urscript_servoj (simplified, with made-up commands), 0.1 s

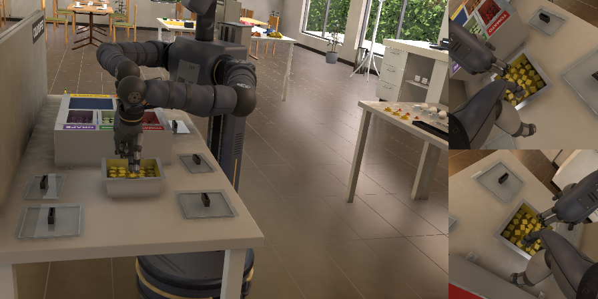R joints 95 -16 -92 58 92 -75 12, 487 204 83, -18 -33 -93, 44 82 -37, 68, tips 15 5 125, 24 88 125, 6 88 125, -10 40 66, -21 39 60. L joints 88 49 -81 70 102 -98 -96, 571 356 84, 17 32 -93, 44 82 37, 68, tips 15 -5 125, 24 -88 125, 7 -88 125, -10 -40 66, -22 -39 60. Torso joints 594. Base. Camera 1207 1330 576, -66 -67 -34, -73 68 9
right: servoj([1.6544, -0.2740, -1.6017, 1.0082, 1.6139, -1.3109, 0.2064])
right: rq_move(75)
right: set_thumb([0.015, 0.005, 0.125])
right: set_index([0.024, 0.088, 0.125])
right: set_middle([0.006, 0.088, 0.125])
right: set_ring([-0.010, 0.040, 0.066])
right: set_little([-0.021, 0.039, 0.060])
left: servoj([1.5330, 0.8584, -1.4160, 1.2277, 1.7734, -1.7119, -1.6673])
left: rq_move(74)
left: set_thumb([0.015, -0.005, 0.125])
left: set_index([0.024, -0.088, 0.125])
left: set_middle([0.007, -0.088, 0.125])
left: set_ring([-0.010, -0.040, 0.066])
left: set_little([-0.022, -0.039, 0.060])
set_torso([0.594])
set_base([0.000, 0.000, 0.0000])

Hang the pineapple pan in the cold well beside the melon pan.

right: servoj([1.6451, -0.2728, -1.6065, 1.0098, 1.6069, -1.3041, 0.2071])
right: rq_move(92)
right: set_thumb([0.015, 0.012, 0.125])
right: set_index([0.024, 0.084, 0.125])
right: set_middle([0.006, 0.085, 0.125])
right: set_ring([-0.010, 0.040, 0.065])
right: set_little([-0.021, 0.039, 0.059])
left: servoj([1.5223, 0.8640, -1.4154, 1.2432, 1.7659, -1.6947, -1.6627])
left: rq_move(90)
left: set_thumb([0.016, -0.011, 0.125])
left: set_index([0.024, -0.084, 0.125])
left: set_middle([0.007, -0.085, 0.125])
left: set_ring([-0.010, -0.040, 0.065])
left: set_little([-0.021, -0.039, 0.059])
set_base([0.000, 0.000, 0.0001])
